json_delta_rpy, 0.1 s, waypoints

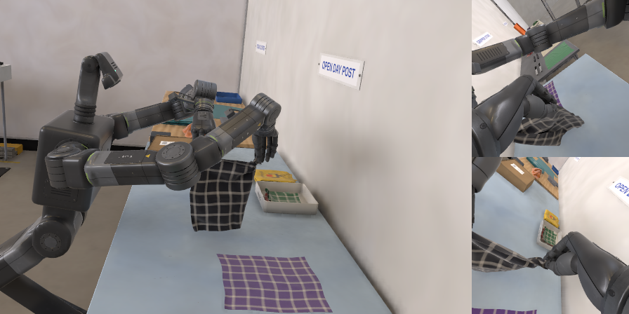R 601 -69 294, 8 11 -99, 21 97 12, 0, tips 12 42 124, 22 51 126, 4 49 125, -13 47 122, -27 49 110. L 403 -69 293, 0 -11 -99, 0 99 -11, 0, tips 15 -41 125, 21 -52 126, 4 -49 126, -13 -47 121, -28 -49 109. Base. Camera 358 -1380 674, 12 95 -28, 99 -10 10

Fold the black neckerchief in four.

{"right": {"position": {"x": 1.5, "y": 11.1, "z": 0.2}, "rotation": {"roll": 2.3, "pitch": 4.1, "yaw": -14.3}, "thumb": {"thumb_x": 5.2, "thumb_y": 16.1, "thumb_z": -6.9}, "index": {"index_x": -1.5, "index_y": -10.2, "index_z": -3.8}, "middle": {"middle_x": 0.4, "middle_y": -4.6, "middle_z": -2.3}, "ring": {"ring_x": 0.0, "ring_y": -0.1, "ring_z": 0.0}, "little": {"little_x": 0.1, "little_y": 0.0, "little_z": 0.0}}, "left": {"position": {"x": 1.7, "y": 11.9, "z": 0.7}, "rotation": {"roll": -0.8, "pitch": 0.1, "yaw": 0.0}, "thumb": {"thumb_x": 2.1, "thumb_y": -18.2, "thumb_z": -6.7}, "index": {"index_x": -0.9, "index_y": 11.8, "index_z": -4.1}, "middle": {"middle_x": 0.5, "middle_y": 4.2, "middle_z": -2.2}, "ring": {"ring_x": 0.0, "ring_y": -0.9, "ring_z": 0.0}, "little": {"little_x": -0.3, "little_y": -0.5, "little_z": -0.1}}, "base": {"forward": -0.1, "left": -0.8, "turn_left": 0.0}}
